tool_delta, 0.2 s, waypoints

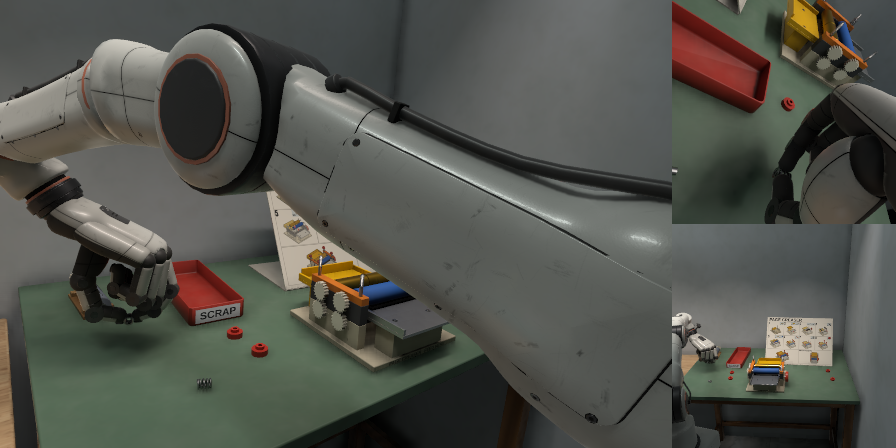R -279 293 572, 3 100 -5, 94 -1 35, 0, tips 24 52 154, 26 79 157, 9 63 90, -14 60 80, -31 60 72. Base. Camera 335, 2 20 98, 100 -8 0

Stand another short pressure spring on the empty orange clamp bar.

R497513485497490485500t500504498i501496498m500501500r499501499l501500500 B500500500
